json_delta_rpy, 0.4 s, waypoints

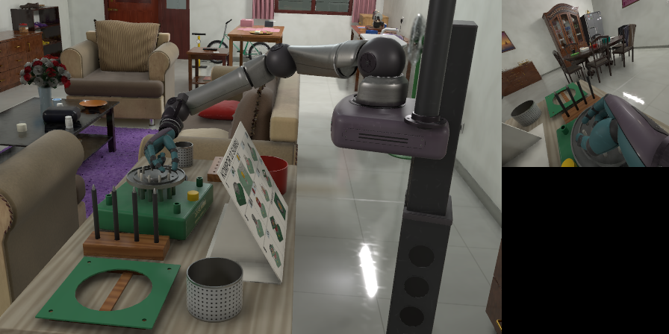R 589 129 160, -62 50 -60, 62 79 2, 10, tips 15 29 124, 15 65 125, 7 43 70, -10 40 65, -22 39 57. Base. Camera -37 1343 666, 29 -89 -35, -95 -31 3

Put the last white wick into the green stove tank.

{"arm": {"position": {"x": -0.6, "y": -45.0, "z": 17.2}, "rotation": {"roll": -3.1, "pitch": -3.9, "yaw": 0.2}, "thumb": {"thumb_x": -0.1, "thumb_y": -0.2, "thumb_z": 0.0}, "index": {"index_x": 0.2, "index_y": 0.4, "index_z": 0.4}, "middle": {"middle_x": 0.0, "middle_y": -0.1, "middle_z": 2.5}, "ring": {"ring_x": 0.0, "ring_y": -0.1, "ring_z": 0.2}, "little": {"little_x": 1.1, "little_y": 0.0, "little_z": 1.6}}, "base": {"forward": 0.3, "left": 0.3, "turn_left": 0.0}}
